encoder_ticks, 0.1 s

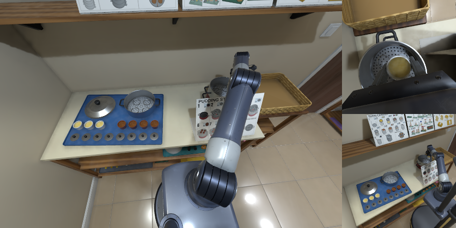R joints 29 72 27 -14 71 56, 654 -385 977, 4 -29 -96, -99 -14 0, 58. Torso joints 577. Base. Head -6 54. Camera 14 145 1593, 58 -6 -81, -10 -99 0
2375,2869,2350,1886,2858,2690,58,577,0,0,2048,1982,2667

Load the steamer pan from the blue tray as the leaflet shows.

2377,2885,2369,1883,2824,2697,48,577,0,0,2048,1983,2667
